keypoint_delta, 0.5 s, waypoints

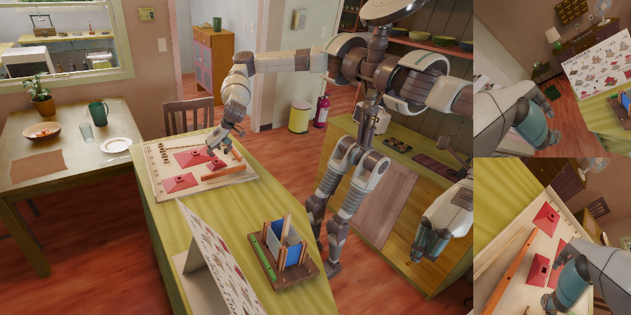R -60 729 1119, 18 89 42, -94 28 -20, 40, tips 22 19 153, 22 103 155, 8 55 93. L 405 474 364, -1 100 0, 77 0 63, 15, tips 21 -33 153, 23 -83 155, 8 -54 93. Base. Camera 822, 1 56 83, 100 -2 0

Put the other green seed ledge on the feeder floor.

R473509608469501510515485521t500516500i501479500m500500500 L500501500497499498504499504t500500500i500501500m500500500 B500500500
